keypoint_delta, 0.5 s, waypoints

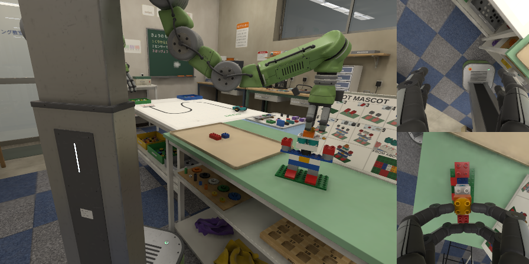R 384 196 649, 0 100 0, 56 0 83, 25, tips 19 -21 130, 18 21 130, -18 7 125, -18 -5 125. L -427 128 1182, 0 100 0, 96 0 -27, 126, tips 18 74 147, 18 -74 147, -18 -74 147, -18 74 147. Base. Camera 369, 0 30 95, 100 -1 0

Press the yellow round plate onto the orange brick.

R499500502499500494504501501t500499500i500500501m500501500r500499500 L502500500500499500500499500 B500500500
